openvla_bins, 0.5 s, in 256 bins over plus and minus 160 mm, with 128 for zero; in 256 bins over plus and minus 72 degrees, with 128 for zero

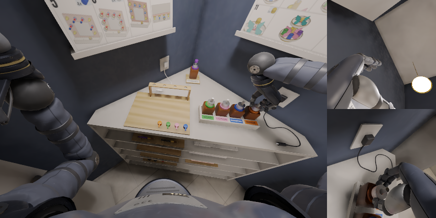R 440 -13 528, -1 62 78, 90 35 -26, 25, tips 15 27 124, 24 67 125, 6 68 125, -10 41 58, -21 40 52. L -232 -188 97, 62 -71 -33, 67 26 70, 96, tips 15 12 123, 21 -106 124, 4 -106 125, -13 -107 122, -28 -104 102. Camera 1394, 0 -62 -78

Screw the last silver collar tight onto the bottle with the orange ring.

128 128 128 128 128 127 81 126 111 132 129 138 130 128 139 131 128 128 129 128 127 129 128 128 128 128 128 128 255 128 128 128 128 128 128 128 128 128 128 128 128 128 128 128
